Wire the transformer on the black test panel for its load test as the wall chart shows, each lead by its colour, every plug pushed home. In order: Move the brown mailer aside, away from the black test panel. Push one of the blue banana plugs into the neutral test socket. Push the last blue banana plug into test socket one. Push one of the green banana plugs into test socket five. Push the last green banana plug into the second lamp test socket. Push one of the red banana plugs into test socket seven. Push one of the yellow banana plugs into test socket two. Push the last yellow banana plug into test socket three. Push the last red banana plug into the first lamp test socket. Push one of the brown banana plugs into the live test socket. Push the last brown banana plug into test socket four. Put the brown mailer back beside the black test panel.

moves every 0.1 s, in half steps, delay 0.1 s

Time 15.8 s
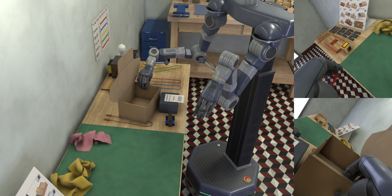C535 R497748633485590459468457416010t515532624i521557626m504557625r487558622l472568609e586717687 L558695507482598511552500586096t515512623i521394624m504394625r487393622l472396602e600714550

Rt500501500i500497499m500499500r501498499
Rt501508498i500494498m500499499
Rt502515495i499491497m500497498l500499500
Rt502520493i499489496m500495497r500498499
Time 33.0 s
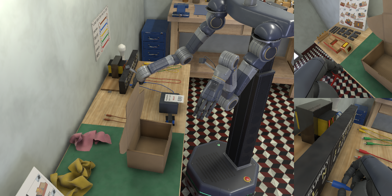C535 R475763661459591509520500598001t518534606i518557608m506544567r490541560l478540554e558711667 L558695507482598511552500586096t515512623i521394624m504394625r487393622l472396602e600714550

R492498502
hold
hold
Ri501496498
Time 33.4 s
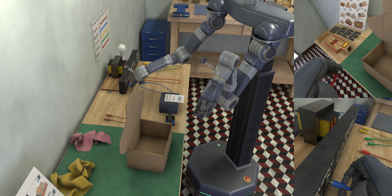C535 R473763661459591509520500598001t517534606i518557608m506544567r490541560l478540554e557710667 L558695507482598511552500586096t515512623i521394624m504394625r487393622l472396602e600714550

Rt502504498m500500499r499501499l500500499
Rt502509496i502491495
R498498502t503516491i503485490
R494498502t504523485i505479484r500500499
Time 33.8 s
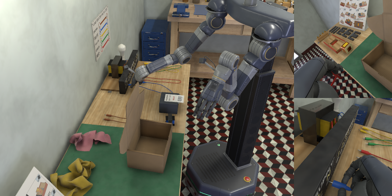C535 R473763661459591509520500598000t518535606i519557608m506544566r490542559l478541553e557710666 L558695507482598511552500586096t515512623i521394624m504394625r487393622l472396602e600714550

R488498500t504524485i505479484m500501498r500500498l500501499
R482498500i505478484r500501498
R480496500m500501498r500501498l500501499
R476494500
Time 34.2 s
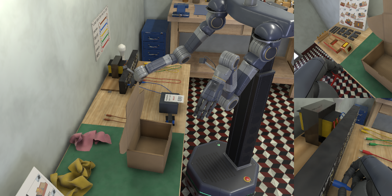C535 R471764661460591509521500598000t518537606i518557608m506545564r490543557l478541552e554708665 L558695507482598511552500586096t515512623i521394624m504394625r487393622l472396602e600714550

R472494500
R474496500
R472496500t504522485l501500499
R470496500
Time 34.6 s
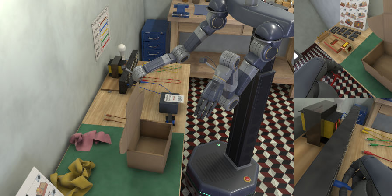C535 R470763661460591509521499598000t516537605i518558608m506545563r490543556l478542551e552707664 L559694507481598512552500586096t515512623i521394624m504394625r487393622l472396602e600714550

hold
R476496500
hold
hold
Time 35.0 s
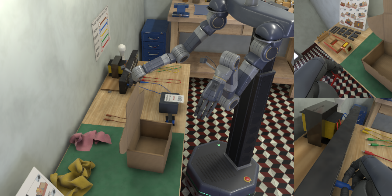C535 R469763661460591509522500598000t514538605i518558608m506545563r490543556l478542551e552706664 L559694507481598512552500586096t515512623i521394624m504394625r487393622l472396602e600714550

R490498502t504511494i503486493
R502498506t501500500i500499500
R504500504t500499500i500501500
Rt500498500i500503500
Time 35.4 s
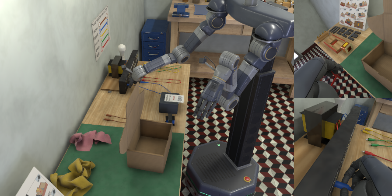C535 R469763661459591509521500598000t514536605i518558609m506545563r490543556l478542551e553708665 L558695507482598512552500586096t515512623i521394624m504394625r487393622l472396602e600714550

Rt500497500i500504500
R506496502t501494500i499505499m500499503r500499502l500499501
R516480502t502493501m500499506r500500504l500498505
R528464504500498500500t503497501r500499504l500499504
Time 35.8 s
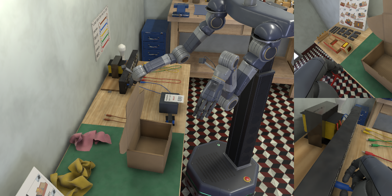C535 R470762662459591509520500598009t514530605i518564608m506544566r490542558l478541552e555709666 L558695507482598511552500586096t515512623i521394624m504394625r487393622l472396602e600714550

R552470515500494500500m500500506r500497504l501498504
R572488529500492500500i500499500m500500505r500498504l501499504e573538537
R573500553500490500500t501500500m500500504r500499505l501499504e587538537
R563504569500490500500
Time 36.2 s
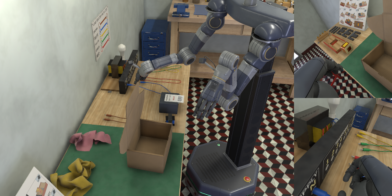C535 R481758666458591506516500599009t517530606i518565608m506544572r490540563l479539557e565714671 L558695507482598512552500586096t515512623i521394624m504394625r487393622l472396602e600714550

R551518563500492500500m500500501
R541532547500492500500m500500501r500500501l500500501
R530536530502494500500
R520532516502496502500
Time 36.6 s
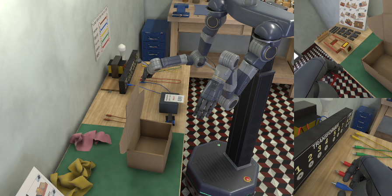C535 R492764679458591503508500600009t517530606i518564608m507544574r490540566l479539559e586722673 L558695507482598512552500586096t515512623i521394624m504394625r487393622l472396602e600714550

R512520506
R506506502500500500500
hold
hold
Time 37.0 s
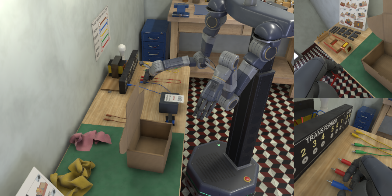C535 R493766680458591503507500600009t517530606i518564608m507544574r490540566l479539560e589722672 L558695507482598511552500586096t515512623i521394624m504394625r487393622l472396602e600714550

R500494500492500492500t500496500i500504500
R498488500486500484500t499488501i498513500
R496488498482498480500t498486502i498515501
R494490496482498480500
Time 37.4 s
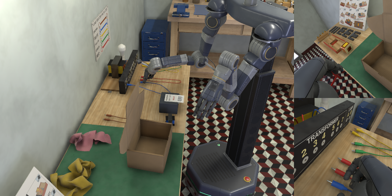C535 R493765680465594497508506600021t517522607i517572608m506544574r490540566l479539560e586721674 L558695507482598511552500586096t515512623i521394624m504394625r487393622l472396602e600714550

R492494494484498482500t499495501
R492496494486498484500
R496498496490498490500
R500498498496500496500
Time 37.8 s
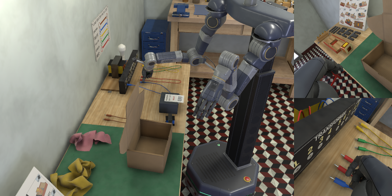C535 R492764678478597486508516598032t515515608i516580609m506544574r490540566l479539560e578719677 L558695507482598511552500586096t515512623i521394624m504394625r487393622l472396602e600714550

hold
hold
R502512500
R502526500e500500504
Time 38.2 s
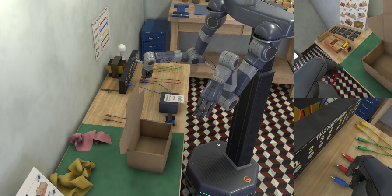C535 R492765678479597485508517598032t515515608i516580609m506544574r490540566l479539560e577718677 L558695507482598511552500586096t515512623i521394624m504394625r487393622l472396602e600714550

R502528500
R502518500
R504512498
R504512496i500500501
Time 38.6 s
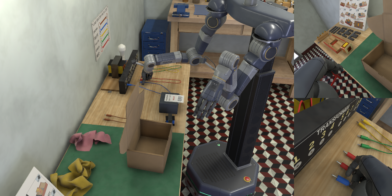C535 R492769678478597486508516598032t515515608i516579608m506544574r490540566l479539560e577718677 L558695507482598511552500586096t515512623i521394624m504394625r487393622l472396602e600714550

R502510486
R500510476
R500510470
R502508470
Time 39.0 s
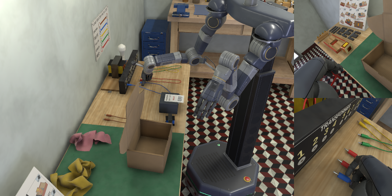C535 R491769675479597487508515599032t515515608i516579609m506544574r490540566l479539560e576718677 L558695507482598512552500586096t515512623i521394624m504394625r487393622l472396602e600714550

R502500484
R502490494
R502478500
R502470500
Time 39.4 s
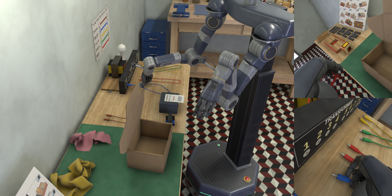C535 R491769671479597485508517598032t515515608i516579609m506544574r490540566l479539560e575718676 L558695507482598511552500586096t515512623i521394624m504394625r487393622l472396602e600714550

R502480500
hold
hold
hold
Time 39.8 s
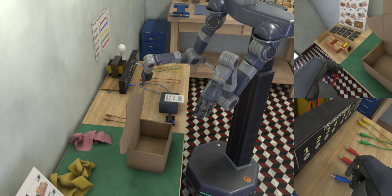C535 R491766671479597485508517598032t515515608i516579609m506544574r490540566l479539560e575718676 L558695507482598511552500586096t515512623i521394624m504394625r487393622l472396602e600714550

R506496506508500508500t501503498i501497498
R510496512514502516500t502511498i502489498
R512498512516502520500i501489499
R510500512518502522500t501511500i501489500
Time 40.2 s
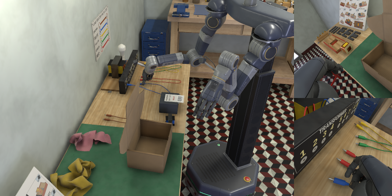C535 R492765673471595492508511599022t517521607i517573608m506544574r490540566l479539560e578719675 L558695507482598511552500586096t515512623i521394624m504394625r487393622l472396602e600714550

R510504512518502520500i500495500
R508508510516502516500t500501500i500498499
R506504504508500510500t500503497i502490496m500500498r500500498l500501498
R504502502t500500499i500498500m499500500r500500501l500501500
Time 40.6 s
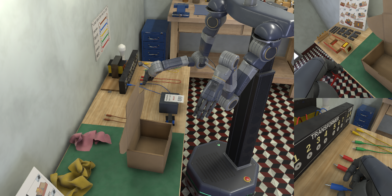C535 R493766676459591503508500600011t517528607i517565607m506544574r490540566l479539560e586722672 L558695507482598511552500586096t515512623i521394624m504394625r487393622l472396602e600714550

Ri500499500r500500501
Rt500500501i499504502m500500501r500500501l501500501
hold
R500502502502492500500
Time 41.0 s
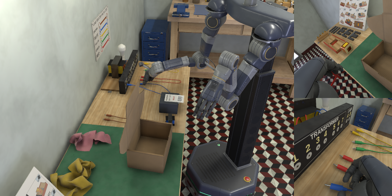C535 R493766676458591503508500600009t517530606i518564607m506544574r490540566l479539559e587722672 L558695507482598511552500586096t515512623i521394624m504394625r487393622l472396602e600714550

R498504506502482502500
R498506506500478502500e524504500
R498508506500480500500
R500520504500488500500
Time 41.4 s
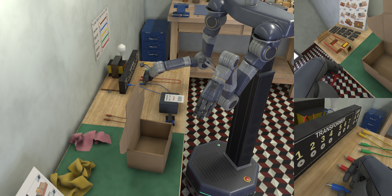C535 R492768677458591498495500600009t517530606i518564608m506544574r490540566l479539559e591723672 L558695507482598511552500586096t515512623i521394624m504394625r487393622l472396602e600714550

R500528502
R500520502
R502506500
Rt500500501
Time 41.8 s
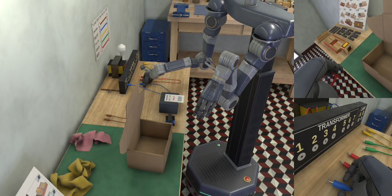C535 R492772677458591497492500600009t517530606i518564607m506544574r490540566l479539559e592723671 L558695507482598511552500586096t515512623i521394624m504394625r487393622l472396602e600714550

hold
Rt500503501i500496501
Rt500504500
Rt500504500i501495500
Rt500503500i501495500
Ri501495500
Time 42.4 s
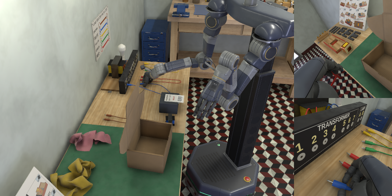C535 R492772677458590497492499600004t518534606i518561608m506544574r490540566l479539559e592723671 L558695507482598511552500586096t515512623i521394624m504394625r487393622l472396602e600714550

R502502500t500498500i500499500
Rt500500499i500498498r500500499
Rt500503498i500496497m500500497r500500497l500500497
R502500498t500505497
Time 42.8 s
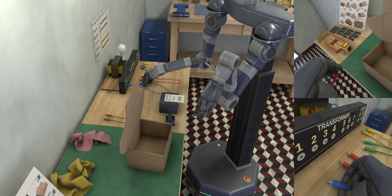C535 R492772677458590497492500600003t518533606i519558608m506544574r490540566l479539559e592723671 L558695507482598511552500586096t515512623i521394624m504394625r487393622l472396602e600714550

R502492500t500504498i501496498m500500497r500500497
R502480500t500504499i501495499m500500497r500500497l501500498
R502466500t500502500i500497500m500500497l501501498
R500458500500502500500t500501500i500498500m500500497r500500497l500500498
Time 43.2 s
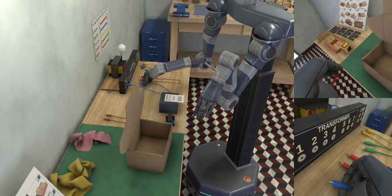C535 R492770677458591497492500600001t518535605i519557607m506544570r490540562l479539556e592723671 L558695507482598511552500586096t515512623i521394624m504394625r487393622l472396602e600714550

R486458498500514500500i500498499m500500497r500501498l500501498
R472462496500524500500
R462478493500530500500t500502499
R458496491498528500500r500501499
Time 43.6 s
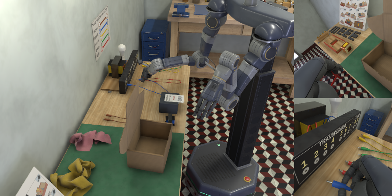C535 R488761677457590502504500600001t518534606i518557608m507544566r490541560l479541554e579720675 L558695507482598511552500586096t515512623i521394624m504394625r487393622l472396602e600714550

R464508491498518500500m500500501
R478512494500510500500
R492508498
hold
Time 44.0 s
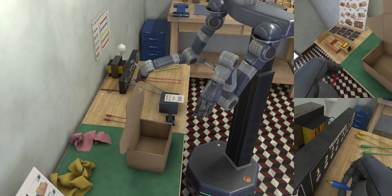C535 R481763675458591507517500599001t518534606i518557608m507544567r490541559l479541553e570716675 L558695507482598511552500586096t515512623i521394624m504394625r487393622l472396602e600714550

hold
hold
R492498502500506500500
R484498504500510500500
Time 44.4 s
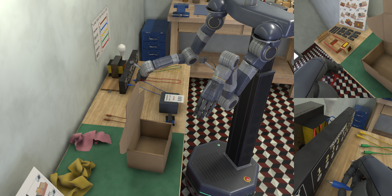C535 R481763675458591507517500599001t518534606i518557608m507544567r490541559l479541553e570716674 L558695507482598511552500586096t515512623i521394624m504394625r487393622l472396602e600714550

R484498504
R488498504
R490498502
R490498502
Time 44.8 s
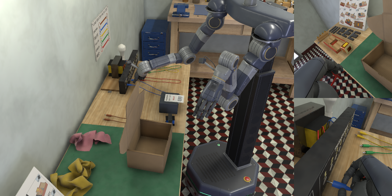C535 R477763676459591509521500598001t518534606i518557608m507544567r490541559l479541553e565714674 L558695507482598511552500586096t515512623i521394624m504394625r487393622l472396602e600714550

R494498502
R498498500500500500500
hold
Ri501496498m500500499
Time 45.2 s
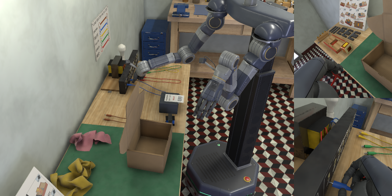C535 R476763676459591509522500598001t517534606i518557608m507544567r490541559l479541553e563713674 L558695507482598511552500586096t515512623i521394624m504394625r487393622l472396602e600714550

Rt501505498i501494497
R498498502t502511494i502489493
R496498502t503519489i504483488
R492498500t504523486i505479485m500501498r499501498l500500499
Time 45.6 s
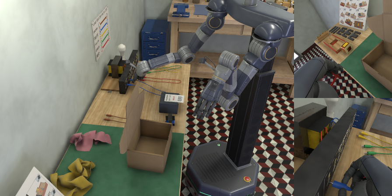C535 R475763677459591509522500598000t517535605i519556607m507544566r490541559l479541553e563713673 L558695507482598511552500586096t515512623i521394624m504394625r487393622l472396602e600714550

R486496500l500501498
R482496500t504523485i505478484m500501498
R478496500r500501498
R474496500m500500499l500500499
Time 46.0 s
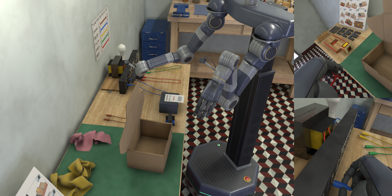C535 R473763676459591509522500598000t517536605i518557608m507545564r490542557l478542552e560711673 L558695507482598511552500586096t515512623i521394624m504394625r487393622l472396602e600714550

R474496500
R474494500
R472494500
R472494500
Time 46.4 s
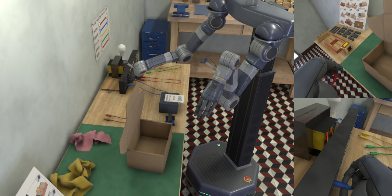C535 R472763676460591510523500597000t515537605i518557608m507545563r490543556l478542551e558710672 L559694507481598512552500586096t515512623i521394624m504394625r487393622l472396602e600714550

hold
hold
R490496502t505516490i504481488e498496508
R502496504t502506498i501493497
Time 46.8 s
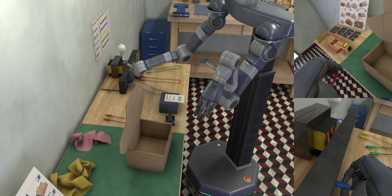C535 R472763676460591510523500597000t514537604i518558608m507545563r490543556l478542551e558710673 L559694507481598512552500586096t515512623i521394624m504394625r487393622l472396602e600714550

R504498504t500499500i500501500
R502498502t500498500i500502500
Rt500497500i500503500
R504496502t500496500i500504500
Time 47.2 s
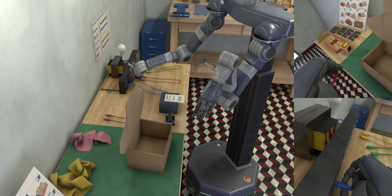C535 R472763677459591509522500598002t514535605i518560608m507545563r490543556l478542551e560711673 L558695507482598511551500586096t515512623i521394624m504394625r487393622l472396602e600714550

R514480502t501494501i499505499m500499505r500498504l500499504
R528464504500498500500t502496501m500498507r500499504l500499503
R550472517500490500500t503498501m500498507r500498507l501498506
R570488533500480500500m500500506l500499503
